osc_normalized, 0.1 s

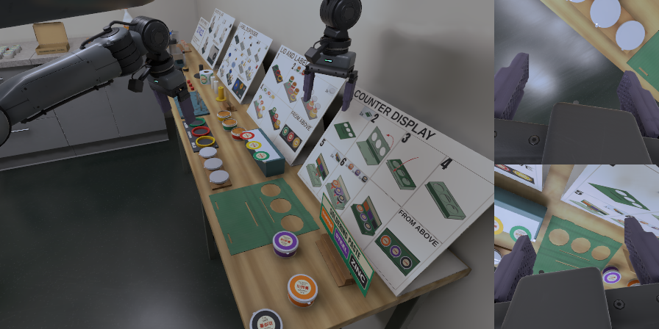R 573 -120 245, 0 0 -100, 0 -100 0, 94. L 359 210 209, 19 -1 -98, -11 -99 -1, 94. Base. Camera -124 -360 558, 66 47 -59, 57 -82 -1

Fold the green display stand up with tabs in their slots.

[0.000, 0.000, 0.000, 0.000, 0.000, 0.000, -1.00, 0.134, -0.190, 0.062, -0.021, -0.120, -0.086, -1.00, 0.000, 0.000, 0.000]
